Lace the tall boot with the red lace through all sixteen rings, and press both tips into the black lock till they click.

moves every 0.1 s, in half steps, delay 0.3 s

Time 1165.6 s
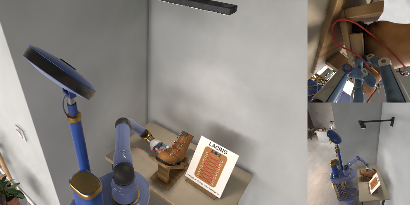C536 R527825547566520427523403493020t500528599i511507643m511493624e458755542

Rt500500501m502499496
Rm502499496
Rt500500502
Rt500500502
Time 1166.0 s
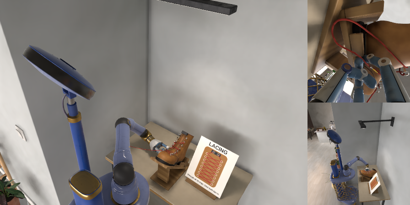C536 R527825547566520427523403493020t500527597i511507643m512493621e458755542

Rt500501503
Rt500500502m502499498
Rt500499500
hold
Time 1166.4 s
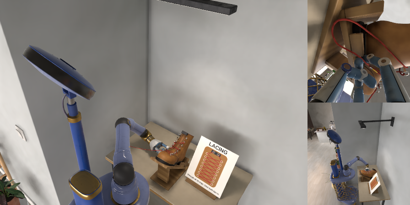C536 R527825547566520427523403493020t500527597i511507643m512493620e458755542

hold
hold
hold
Rt500500502
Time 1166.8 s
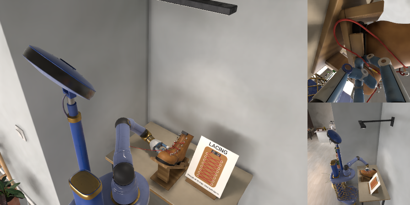C536 R527825547566520427523403493020t500527596i511507643m512493621e458755542

hold
Rt500500502
Rt500500503
Rt500500502
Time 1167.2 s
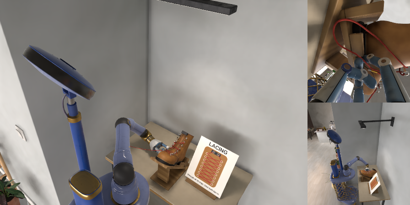C536 R527825547566520427523403493020t500527597i511507643m512493620e458755542

Rt500499500
hold
hold
hold
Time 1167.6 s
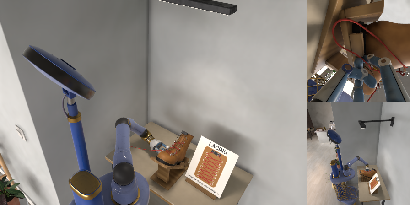C536 R527825547566520427523403493020t500528597i511507643m512493621e458755542

hold
R492496507t500500502
R486492516
R483488519502500501500t500501503
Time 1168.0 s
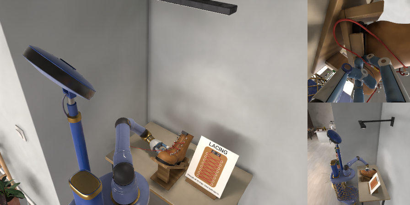C536 R527825547566520427523403493020t500527596i511507643m512493620e458755542

R485484515505500504500
R488474512518498514500t500501503
R490462508532496526500t500500502
R490456507540496533500t500499500
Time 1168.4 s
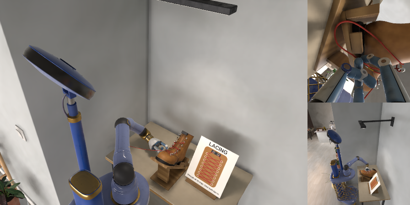C536 R525823550565522427523403492021t500528598i511507643m512493620e457753542

R491454505544496535500t500498500
R495452502544496535500
R498450499543496537500t500499501
R503446497541498540500
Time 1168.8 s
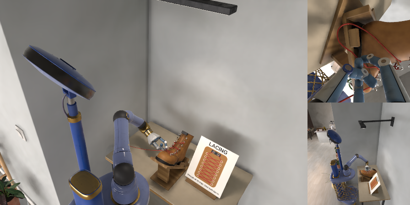C536 R522816552561550438541414471021t500528597i511507643m512493621e458728535

R507444494538500541500
R510442493538500543500t500500502
R510442493538500543500
R513442491536500542500t500500503
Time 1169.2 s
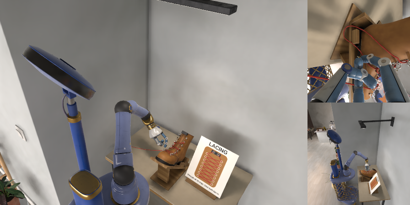C536 R522806552544580460563440450020t500527597i511507643m512493620e467704519

R512446492536500542500t500500502
R511452494531500538500t500499500
R510462493524500529500
R505480498514500517500
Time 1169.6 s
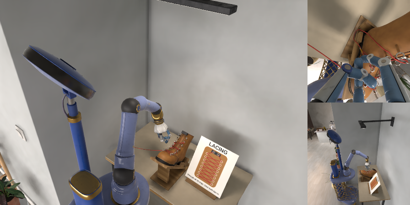C536 R523794551517597484576477439020t500528598i511507643m512493621e478691500

R503492499
R500500500
Rt500500502
hold
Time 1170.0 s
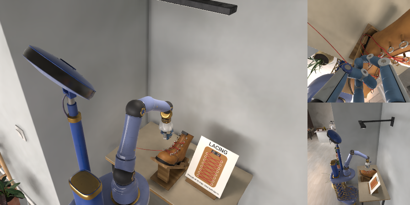C536 R524788551500600500578500438020t500527596i511507643m512493621e481688493

Rt500500502
Rt500500503
hold
Rt500499500
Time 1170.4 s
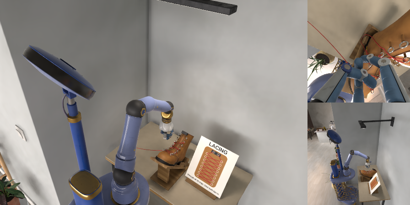C536 R524788551500600500578500438021t500528597i511507643m512492620e481688494

hold
hold
hold
hold
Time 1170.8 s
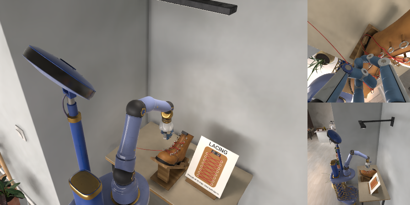C536 R524788551500600499578500438020t500528597i511507643m512493621e481688494

Rt500500502
hold
Rt500500503i499500501m499501503
Rt500500503i508504504m495503507
